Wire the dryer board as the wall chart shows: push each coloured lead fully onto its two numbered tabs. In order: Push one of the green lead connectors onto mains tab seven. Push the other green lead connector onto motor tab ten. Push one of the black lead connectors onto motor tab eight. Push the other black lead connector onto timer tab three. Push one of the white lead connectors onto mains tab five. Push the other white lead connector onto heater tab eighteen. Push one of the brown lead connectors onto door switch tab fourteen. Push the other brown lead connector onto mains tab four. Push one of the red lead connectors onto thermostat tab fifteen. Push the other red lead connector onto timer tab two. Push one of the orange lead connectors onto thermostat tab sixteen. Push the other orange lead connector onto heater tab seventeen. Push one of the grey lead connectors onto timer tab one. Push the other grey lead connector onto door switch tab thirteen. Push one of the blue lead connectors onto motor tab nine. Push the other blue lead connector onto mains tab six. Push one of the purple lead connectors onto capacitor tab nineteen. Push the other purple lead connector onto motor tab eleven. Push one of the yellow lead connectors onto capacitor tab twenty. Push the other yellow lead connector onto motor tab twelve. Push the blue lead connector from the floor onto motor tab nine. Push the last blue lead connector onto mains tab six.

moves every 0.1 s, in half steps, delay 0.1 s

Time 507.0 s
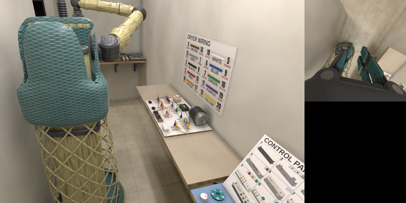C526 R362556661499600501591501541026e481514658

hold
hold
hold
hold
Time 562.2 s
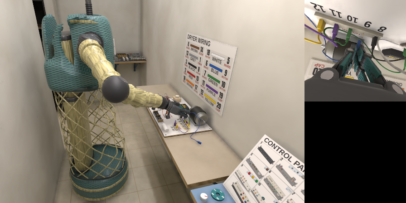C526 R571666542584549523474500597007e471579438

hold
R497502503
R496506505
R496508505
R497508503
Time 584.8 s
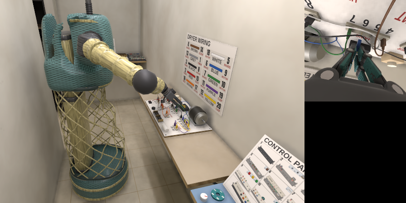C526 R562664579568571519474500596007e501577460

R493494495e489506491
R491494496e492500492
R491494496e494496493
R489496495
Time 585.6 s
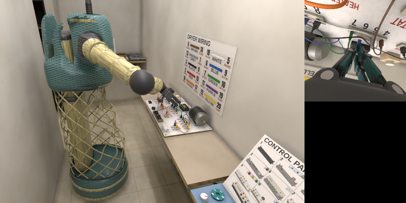C526 R559663577568571519474500596007e498577457

R492506499
R496510500
R496512500
R496512500
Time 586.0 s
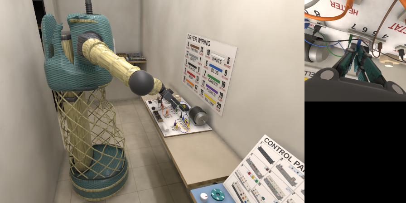C526 R557664576568571518474500596007e497578456

R497510501
R502510501
R504510502
R506508502
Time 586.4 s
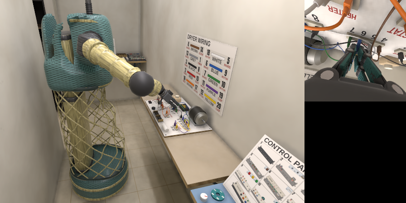C526 R557667576568571518474500596007e497579457

R509504504
R511500505
R511500505
R511500505
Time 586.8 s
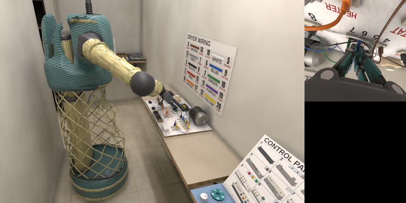C526 R559668577568571518474500596007e498579458

R512498503
R512498503
R511500505e501508503
R511500505e501508503
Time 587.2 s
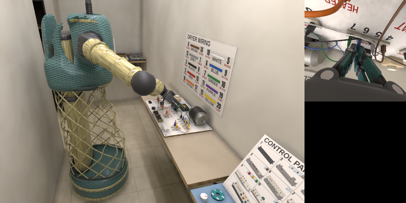C526 R561668577568571518474500596007e500579459

R509500504e503502503
R509498504501500498500
R504498506
R499498506
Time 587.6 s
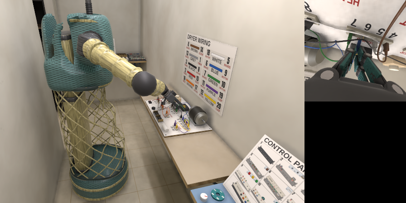C526 R563668578568571519474500596007e500580460

R499498508
hold
R498498504
R497498501
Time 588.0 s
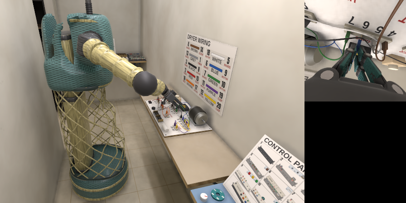C526 R563668579568571519474500596007e501580460

hold
hold
R496498500
R494496499
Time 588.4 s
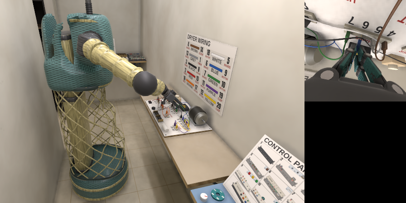C526 R563668579568571519474500596007e501580460

R494500499
R496504500
R496506500
R494504499
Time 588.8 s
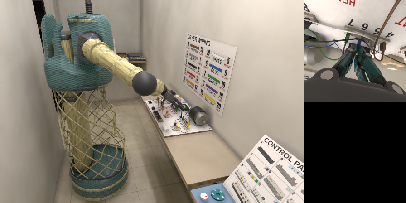C526 R562668579568571519474500596007e501580460

R490500498
R486498496
R484498497499500502500
R480498496
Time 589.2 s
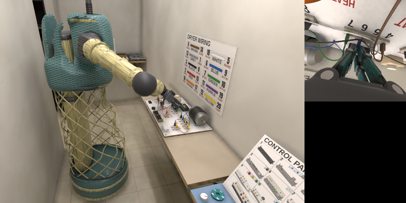C526 R561668579569570519474500596007e500580460

R482500497
R486502498
R488504497
R488504497
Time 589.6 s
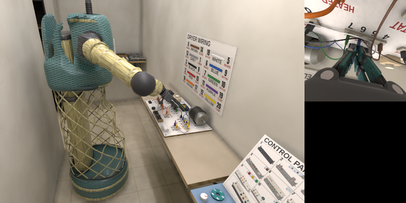C526 R559667578569570519474500597007e499580459

hold
hold
hold
hold
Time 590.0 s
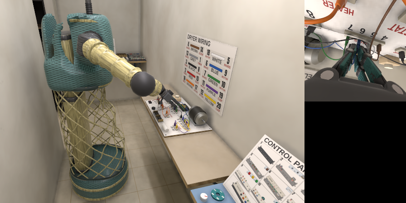C526 R558667578569570519474500596007e499580458

R494504499503500488500
R490502498507500475500e475540487
R492502499506500481500
hold
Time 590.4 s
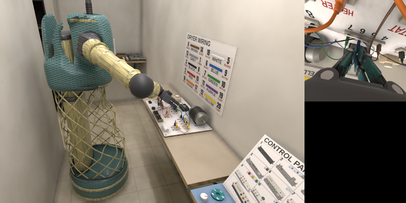C526 R557667578575563520474500596007e496583457

hold
R504504502496500515500
R507504503493500527500
R507504503493500521500
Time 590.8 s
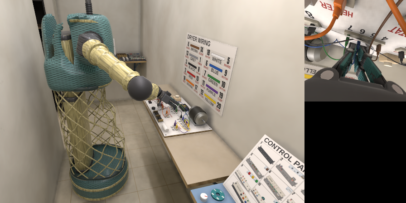C526 R557667578574564520474500596007e496583457

R507502503
R507502503
R510504502
R514506504
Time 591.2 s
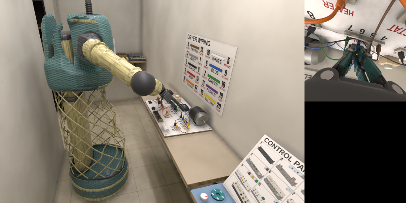C526 R558667578568571518474500597007e499579459

R515506504
R514506504
R511504505
R511502505
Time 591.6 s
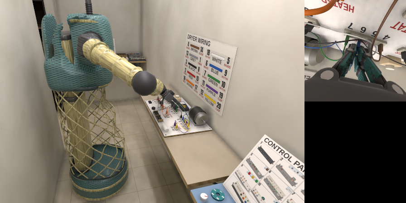C526 R560668579568571518474500597007e500579460

R514500504
R514498504e499506502
R514496504
R512496503
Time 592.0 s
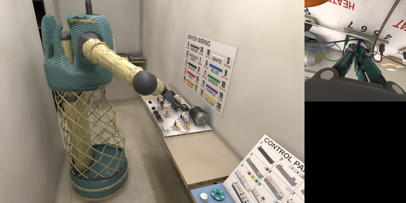C526 R561668579568571518474500597007e501579460

R507498503
hold
hold
hold
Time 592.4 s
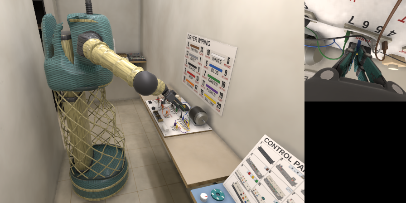C526 R563668580568571518474500596007e501580461

R501500498
R502502496
R501504492
R497506492
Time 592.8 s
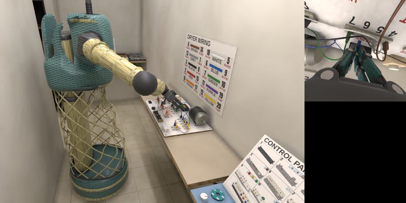C526 R563668579568571519474500596007e501580460

R491504496
R489502500
R490500498
R488498497
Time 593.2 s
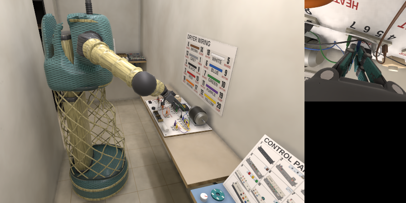C526 R562669578568571518474500597007e500580460

R488498497
R489498500
R489496500
R490494498
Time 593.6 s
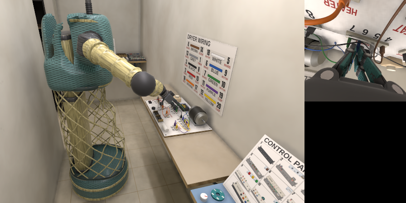C526 R559669577568571518474500596007e499580459

R490494498
R490496498e492504492
R490496498
R488496497
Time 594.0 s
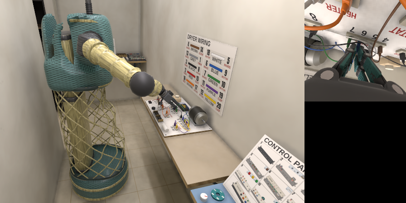C526 R557668577568571518474500597007e498579457

R488496497
R487496499
R489496500
R490498498
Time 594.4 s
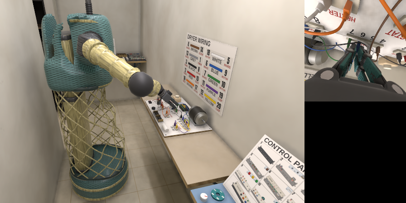C526 R555667576568571518474500597007e497579456

R492498499
R499498502
R508496506
R512498507
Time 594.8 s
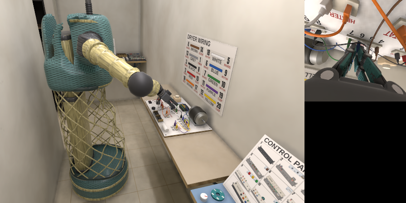C526 R554666576568571518474500597007e496579456

R510498507
R509498504
R509498504
R510498507
